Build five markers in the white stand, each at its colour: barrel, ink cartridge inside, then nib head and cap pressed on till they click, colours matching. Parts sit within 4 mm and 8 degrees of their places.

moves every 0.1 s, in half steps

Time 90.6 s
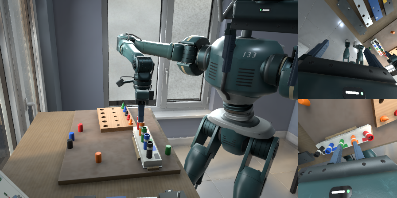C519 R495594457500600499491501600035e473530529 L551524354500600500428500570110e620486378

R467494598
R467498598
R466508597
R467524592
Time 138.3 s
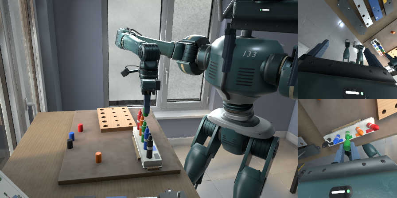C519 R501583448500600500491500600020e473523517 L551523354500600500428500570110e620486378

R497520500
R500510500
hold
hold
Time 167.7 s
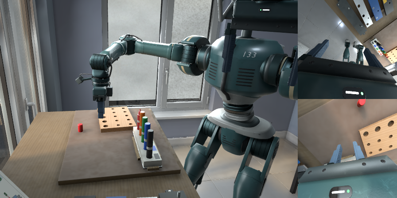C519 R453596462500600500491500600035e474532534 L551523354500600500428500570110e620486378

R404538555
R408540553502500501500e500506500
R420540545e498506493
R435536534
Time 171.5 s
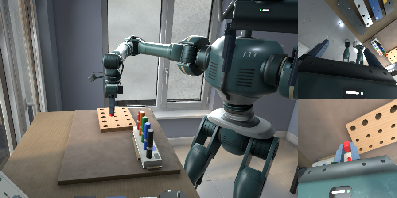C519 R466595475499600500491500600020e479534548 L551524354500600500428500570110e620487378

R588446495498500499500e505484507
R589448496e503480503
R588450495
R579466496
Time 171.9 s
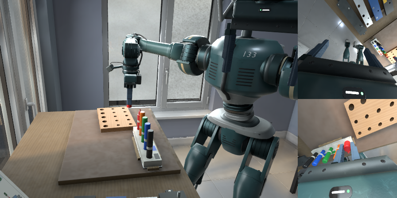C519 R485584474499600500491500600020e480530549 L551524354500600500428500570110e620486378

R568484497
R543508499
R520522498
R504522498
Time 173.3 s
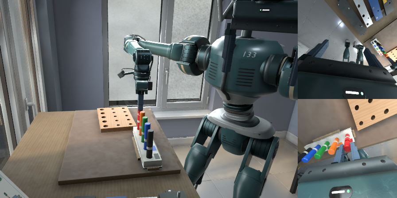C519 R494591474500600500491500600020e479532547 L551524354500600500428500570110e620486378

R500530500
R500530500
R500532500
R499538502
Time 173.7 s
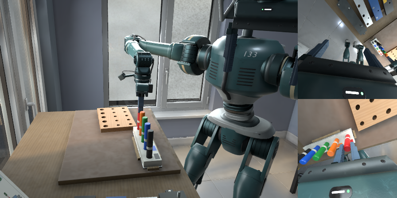C519 R495593473499600500491500600020e478532547 L552523354500600500428500570110e620486378

hold
R499536504
R499518504
R500502503
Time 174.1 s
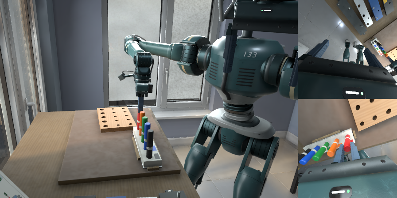C519 R494593474499600499491501600020e478533547 L551524354500600500428500570110e620486378

R500498503
hold
hold
hold
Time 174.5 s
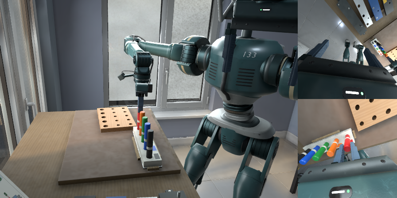C519 R494593474499600500491500600020e479533547 L551523354500600500428500570110e620486378

R500500500501500498520
hold
hold
hold
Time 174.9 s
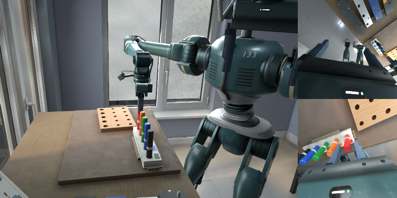C519 R494593474500600500491500600040e478533547 L551523354500600500428500570110e620486378

R500496500
R500480500
R500460500
R502438501
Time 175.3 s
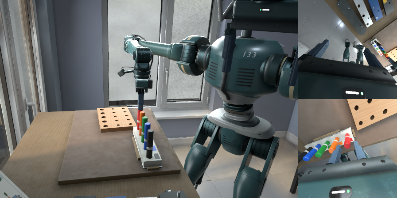C519 R494587474500600500491500600040e479532547 L551523354500600500428500570110e620486378

R504422501e503474500
R509416505e504468501
R512422507
R511440509
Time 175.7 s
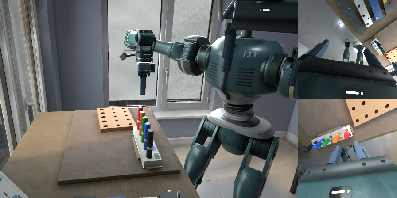C519 R496571475500600500491500600040e479526548 L551524354500600500428500570110e620486378

R509458508
R506478505
hold
R500500500
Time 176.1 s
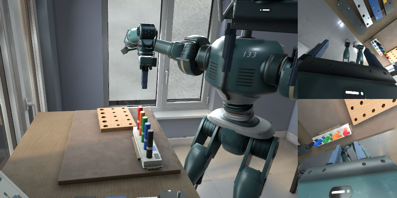C519 R497567476500600500491500600040e480525548 L551524354500600500428500570110e620486378

hold
hold
hold
hold
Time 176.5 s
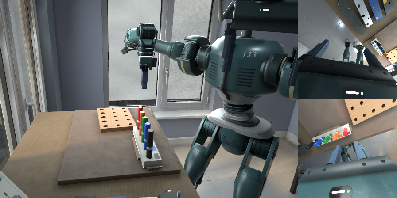C519 R497567476500600500491500600040e480525548 L551524354500600500428500570110e620486378

hold
hold
hold
hold
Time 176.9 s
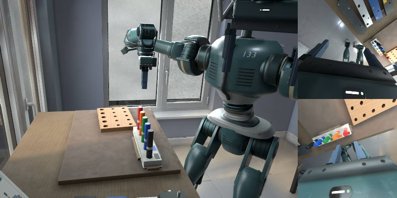C519 R497567476500600500491500600040e480525548 L551524354500600500428500570110e620486378

done
